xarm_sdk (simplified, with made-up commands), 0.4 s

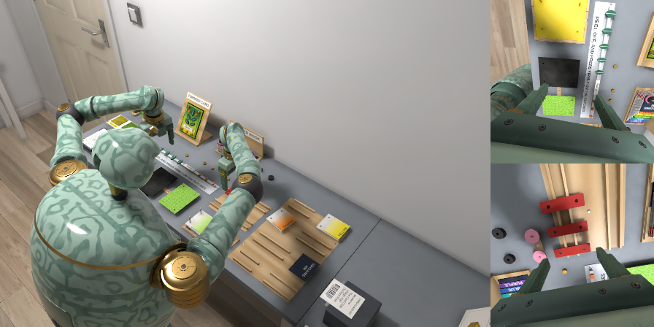R 590 60 55, -1 -1 -100, -100 -4 1, 88. L 463 307 161, 1 0 -100, 99 -16 1, 88. Base. Camera -183 -674 1096, 56 49 -67, 66 -75 0
right.set_servo_cartesian([590.4, 60.0, 54.9, 179.3, -0.4, -87.7])
right.set_gripper_position(677)
left.set_servo_cartesian([462.8, 306.6, 160.7, 179.7, -0.3, 81.0])
left.set_gripper_position(677)
base.move(0.0, 0.0, 0.0)

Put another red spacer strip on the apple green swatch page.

right.set_servo_cartesian([590.7, 59.3, 50.0, 179.6, -0.5, -87.7])
left.set_servo_cartesian([462.6, 306.4, 160.9, 179.7, -0.3, 81.0])
base.move(0.0, 0.1, 0.0)
